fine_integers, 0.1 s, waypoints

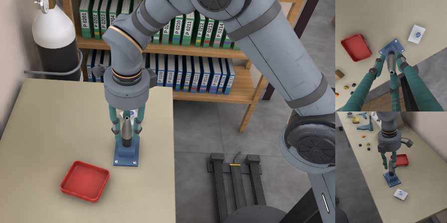R 552 -140 98, 0 0 -100, 10 -100 0, 37. Camera 511 371 781, -7 -65 -76, -100 0 10
55247,-13982,9750,-31335,-1543,-45,3683

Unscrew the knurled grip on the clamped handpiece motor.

55326,-14024,9763,-31292,2401,-54,3682
